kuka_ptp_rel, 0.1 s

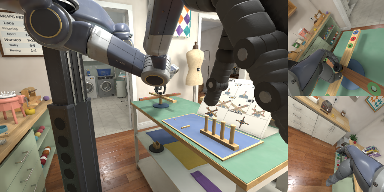R joints -26 69 57 104 -73 -89 1, 468 -394 333, 2 1 -100, 41 -91 0, 96, tips 15 -12 123, 21 106 124, 4 106 125, -13 107 122, -28 104 102. L joints 51 55 27 43 -58 -107 105, 218 681 128, -1 0 -100, 100 4 -1, 35, tips 15 -22 125, 24 -72 125, 6 -71 125, -10 -40 66, -21 -40 59. Torso joints 678. Base. Camera 409 -523 375, -27 94 -22, 96 27 -4

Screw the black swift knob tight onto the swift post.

L: PTP_REL {A1 -0.12, A2 -0.55, A3 -0.03, A4 1.11, A5 0.19, A6 0.33, A7 -0.72}
L: GRIP(28.4)
L: SET_thumb({thumb_x 0.0, thumb_y -6.6, thumb_z 0.0})
L: SET_index({index_x 0.0, index_y 3.8, index_z 0.1})
L: SET_middle({middle_x 0.0, middle_y 4.9, middle_z 0.0})
